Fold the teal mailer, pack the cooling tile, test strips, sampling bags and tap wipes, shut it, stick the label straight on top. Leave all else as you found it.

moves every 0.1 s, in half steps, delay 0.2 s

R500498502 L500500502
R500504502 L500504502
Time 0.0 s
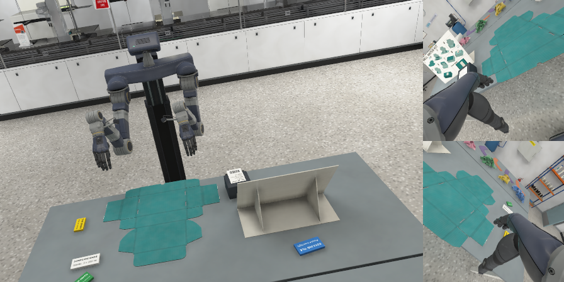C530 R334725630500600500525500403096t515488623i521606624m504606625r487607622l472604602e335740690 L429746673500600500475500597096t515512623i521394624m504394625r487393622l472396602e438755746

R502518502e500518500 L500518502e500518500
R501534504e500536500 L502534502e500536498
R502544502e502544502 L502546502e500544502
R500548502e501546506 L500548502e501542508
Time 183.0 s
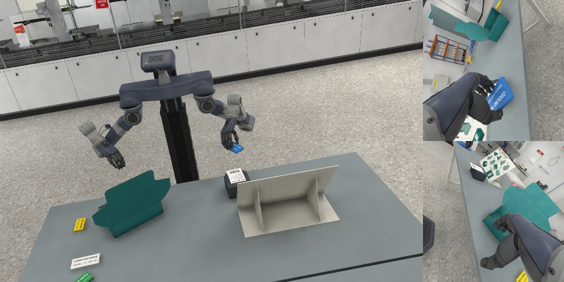C530 R334736637508600495584491446080t515499624i521595625m504594625r488595622l473596607e292745698 L488736655528591471572500570051t514483624i520417625m504419625r487423622l473422609e511746732

Lt503477495 B501429544
B501430543
B501431541
B501433540
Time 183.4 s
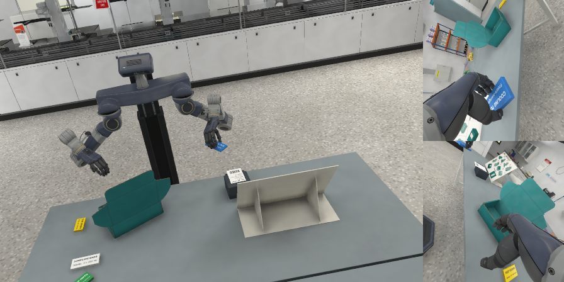C530 R316736623508600496590491458080t515499624i521595625m504594625r488595622l473596607e266745678 L466736663532591475562500579051t515483624i520417625m504419625r487423622l473422609e478746742

B501435540
B500438539
B500440536
B500443534
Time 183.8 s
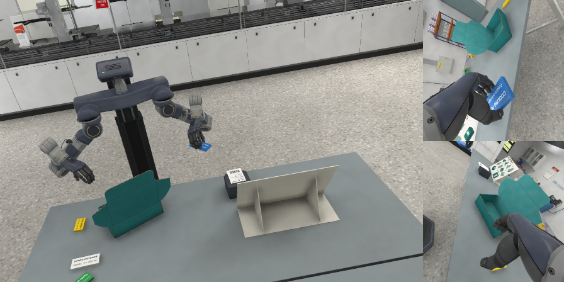C530 R301736609509600497595491469080t515499624i521595625m504594625r488595622l473596607e244745658 L445736667535591479551500586051t515484624i520417625m504419625r487423622l473422609e447746747

B500447533
B500451530
B500454527
B500459525
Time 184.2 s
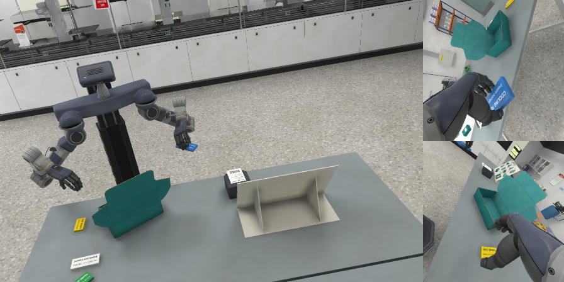C530 R289736596509600498597491479080t515499624i521595625m504594625r488595622l473596607e229745639 L427736668537591483542500591051t515484624i520417625m504419625r487423622l473422609e421746749

B500463523
B500468520
B500473516
B500478513
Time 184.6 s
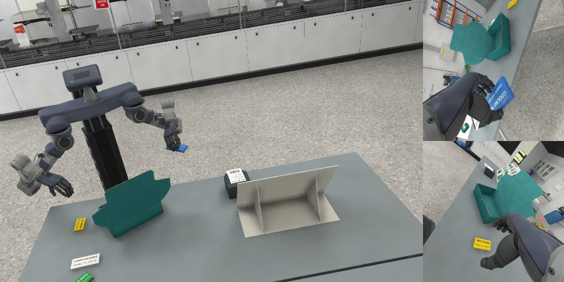C530 R283736586509600499599491486080t515499624i521595625m504594625r488595622l473596607e219745624 L414736668538591486536500593051t515484624i520417625m504419625r487423622l473422609e402746748

B499483510
B499489507
B500494504
hold
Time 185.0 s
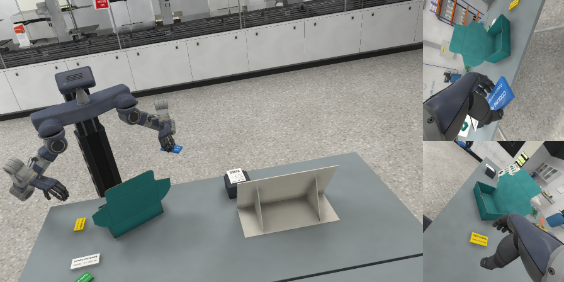C530 R279736581509600499599491489080t515499624i521595625m504594625r488595622l473596607e214745618 L408736668539591487533500595051t515484624i520417625m504419625r487423622l473422609e394746747

hold
hold
hold
hold
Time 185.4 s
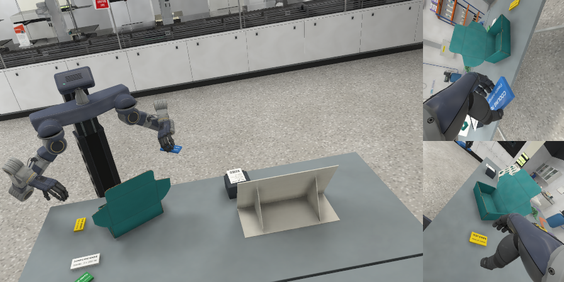C530 R280736581509600499599491490080t515499624i521595625m504594625r488595622l473596607e214745617 L409736668538591487532500595051t515484624i520417625m504419625r487423622l473422609e393746747

hold
hold
Rt500503500i500497500m500497500r500497500l500497501 L480504459500510500500
Rt500509501i500496501 L460510418498518499500
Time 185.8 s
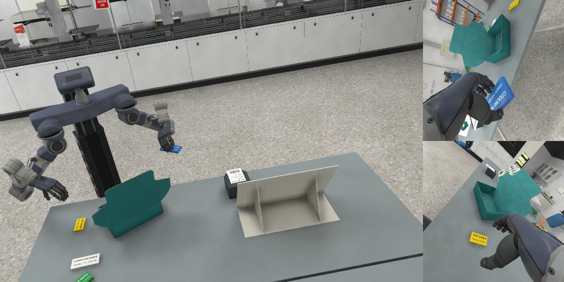C530 R280736581509600499599491490080t515499624i521595625m504594625r488595622l473596607e214745617 L408736668538591487532500595051t515484624i520417625m504419625r487423622l473422609e393746747

Rt500503500i500497500 L454512403499520497500
Ri500499500 L452512402499522497500
L451510404498522499500e550482426
Rl500499500 L453510405498522499500e547482424
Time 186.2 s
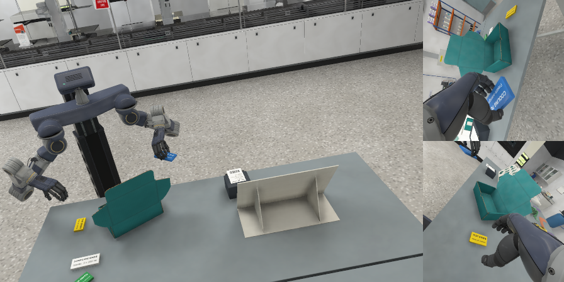C530 R280736581509600499599491490072t515504624i521591625m504592625r488592622l473593608e214745617 L399739648537591481546499589051t515484624i520417625m504419624r487423622l473422609e405744733

Rt500499500 L453512405498522499500e537484416
R502500501l500501500 L453512405496522498500e528486412
R516512498499494502500e496492494 L454510403496522498500t503476495m501505500e519486413
R530524495500486504500e493482486 L454510403498522499500e512484410
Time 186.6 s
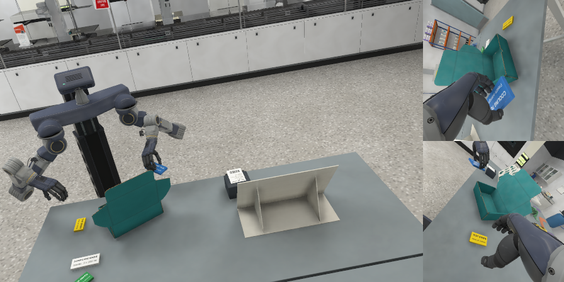C530 R280736581509600499599491490074t515502624i521591625m504592625r488592622l472593608e214745617 L389742626534591475560499580051t515484624i520417625m504419624r487423622l473422609e414739714

R535526493500484506500e502486479 L456512404498520499500e505484411
R536526491500486506500e513496473 L455512405496520498500e499486415
R536528491500486506500e517500475 L455512405496522500500e493486419
R533528494498484506500 L457518411496522500500
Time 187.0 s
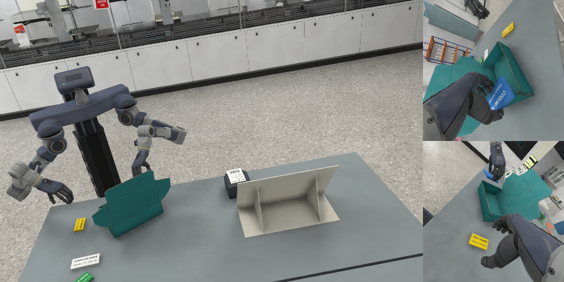C530 R287742579504600500600496500074t515502624i521591625m504592625r488592622l472594608e215742613 L378745604530590470572499569051t516484624i520417625m505420625r487423622l473422609e416735694

R530530495498486504500 L468536432498516499500
R526532496498488504500 L478558454498510499500
R520534500499492502500 L488582476
R513538501 L498594495
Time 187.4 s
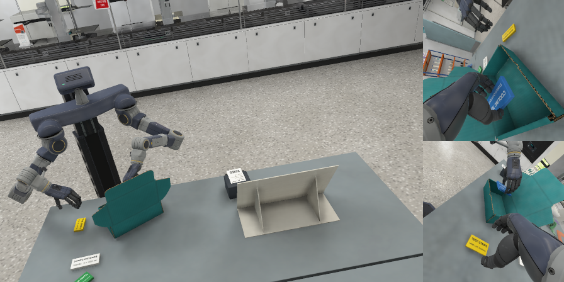C530 R294749577500600500599500512074t515502624i521591625m504592625r488592622l472594608e219743608 L371753588526590466580499560051t516484624i520417625m505420625r487423622l473422609e411736682

R508542501 L501576503498502499500e483536525
R504544502 L500550504e491520516
R499544502 L498532504e494514510
R499542502 L499522502
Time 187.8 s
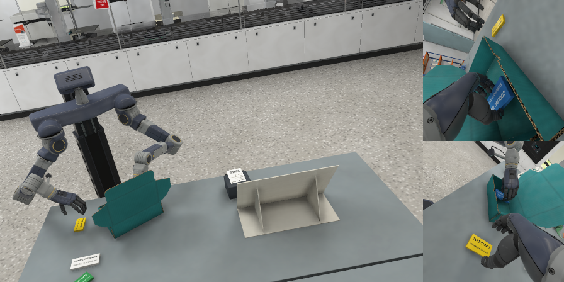C530 R296759577500600500599500513074t515502624i521591625m504592625r488592622l472594608e221748612 L370770587526590465581499559051t516484624i520417625m505420625r487423622l473422609e407744686

R501524503 L502514501
R501506503 L501510503
hold
hold
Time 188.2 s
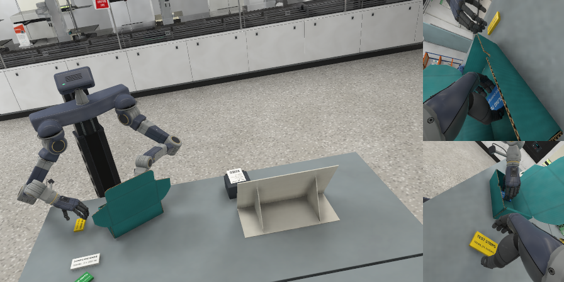C530 R296765577500600500599500513074t515502624i521591625m504592625r488592622l472594608e222751616 L370774587526590464581500559051t516484624i521417625m505420625r487423622l473422609e406746688

hold
hold
Lt501476495m500504500
R500498500
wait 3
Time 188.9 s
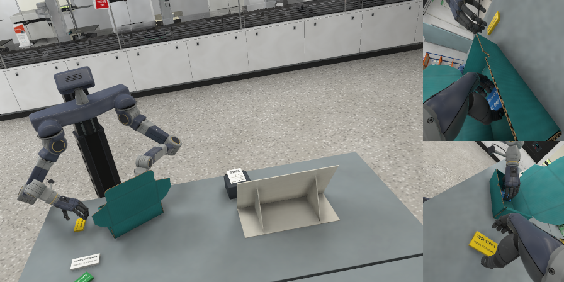C530 R296765577501600500599500513074t515502624i521591625m504592625r488592622l472594608e222751616 L370774587526590464581500559051t516484624i520417625m504419624r487423622l473422609e406746688

R499526502499498502500t500509500i500492500m500491500r500491500l500492502 Lt500488498i500510499m501502500
R497552501t500513500i500488500m500488500r500488500l500489502e503516525 Lt501500500i500501500m500501500
R497546501t500512500i500489500m500488500r500488500l500488501 Lt500502500i500499500m500498500r500498500l500498500
R498528504t500511500i500488500m500488500r500488500l500489500 L499502502t500502500i500497500m500497500r500497500l500497500
R499516502t500506500i500497500m500494500r500494500l500495499 L499500502t500503500i500496500m500495501r500495500l500495500
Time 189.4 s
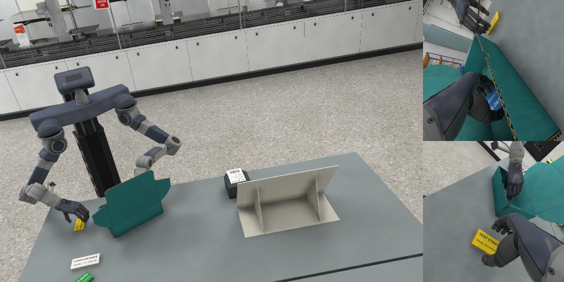C530 R296772577500600500599500514055t515512624i521582626m504582625r488582622l473584610e223754620 L370774587526590464581500559053t516485624i521416625m504420624r487423622l473422609e406746688

R499508502t500504500i500497500m500499500r500495500l500496500 L498496499t499510500i500492500m500490501r500489500l500490500
Rt501511498i500495499m500499500r500497500l500497500 L498482499t499510500i500492500m500489501r500489500l500492500
Rt501519496i500490498m500496499 L497464501t499507500i500497500m500495500
R499500502t501519496i500490498r500497499 L497434503i500503500m500501500l500497499
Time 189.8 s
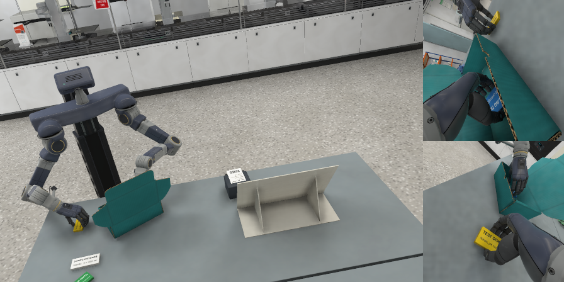C530 R295775577500600500599500514043t515518624i521576626m504576625r488574622l473576609e223755621 L370774586526590465581500559067t516492625i521409625m504412625r487415622l472412609e407745687

Rt501520496i500487498m500493499r500496499l500497500 L498408506
L504402512499498502500e526452480
L514414523501496503500
Rt500521495 L534438542503490508500
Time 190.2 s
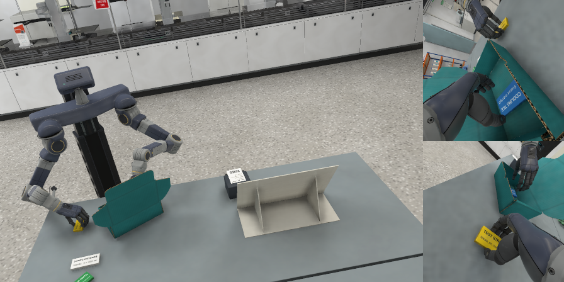C530 R295775577500600500599500514040t516520624i521574625m504574625r487574621l472572609e223755621 L370757587526590465581500559072t515497624i521410625m504410625r487410622l473408608e411737683

L553460561505484513500
L563474572509482515500
R501498503 L567480578509482515500e514506571
R499488502 L569482579507480514500e508506575
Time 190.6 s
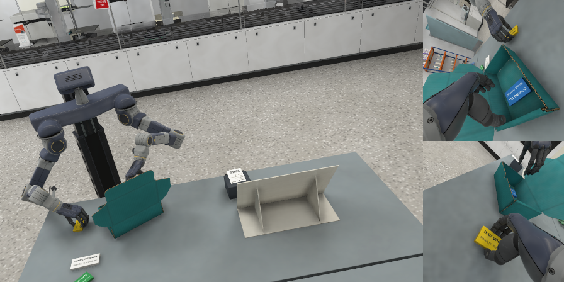C530 R295775577500600500599500514040t516519624i521574626m504574625r487573621l472571609e223755621 L379745598523593470575504566071t515497624i521410625m504410625r487410622l473408608e415735692

R499472502 L571482579509480515500e503506571
R499442502 L569482579508480516500e498506566
R504416502 L569482579508480516500e495504563
R512402503 L571482579509480515500e495500559
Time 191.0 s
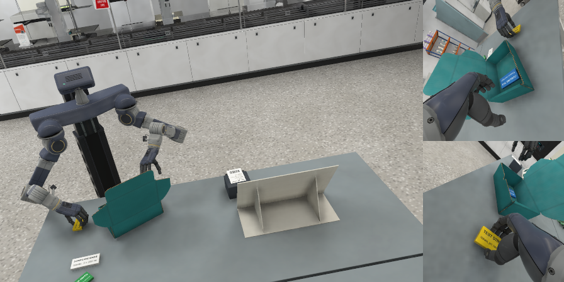C530 R295771577500600500599500514040t515519624i521574626m504574625r487573621l472571609e222752618 L394741615516596478564507577071t515497624i521410625m504410625r487410622l473408608e416737708

R517406505 L565484573508482512500e496496552
R513444505 L540490545505490509500
R504482502 L513496516
hold
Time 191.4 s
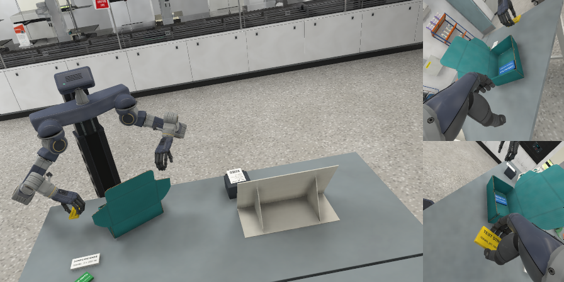C530 R298751577500600499599501514040t515519624i521574626m504574625r487573621l472571609e221743606 L408738631508598485551509585071t515497624i521410625m504410625r487410622l473408608e415737719

hold
R499500502
hold
L499500502
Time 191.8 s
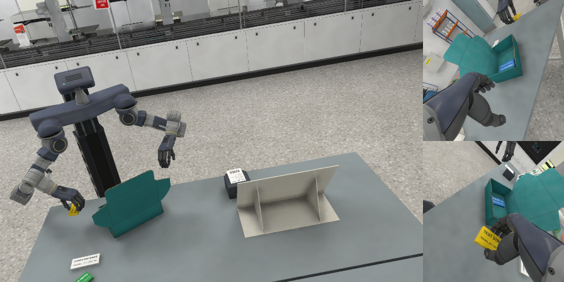C530 R298750577500600500599500514040t515519624i521574626m504574625r487573621l472571609e221743606 L409737632507599485551509585071t515497624i521410625m504410625r487410622l473408608e415737719

L500502500
hold
hold
hold
R528484505501494498500
